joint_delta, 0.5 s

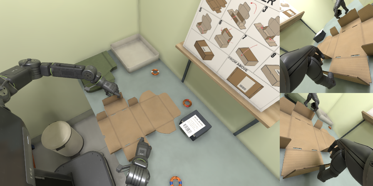R joints 26 43 -44 108 55 -47 -9, 490 -105 871, 13 16 -98, 62 76 21, 30, tips 14 10 91, 13 67 92, 5 37 63, -8 34 55, -18 33 51. L joints 19 60 -37 104 82 -39 -31, 485 237 872, 13 -16 -98, -64 74 -21, 30, tips 14 -10 91, 13 -67 91, 5 -37 63, -8 -34 56, -18 -33 50. Torso joints 762. Base. Camera 418 -267 1650, 23 49 -84, 89 -45 -2

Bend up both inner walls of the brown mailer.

R504506501503513496494502t499498500i500500500m500500499r500500500l500500500 L504505504496517492485501t499502499i501500500m500500499r500500499l500500500 B500500500
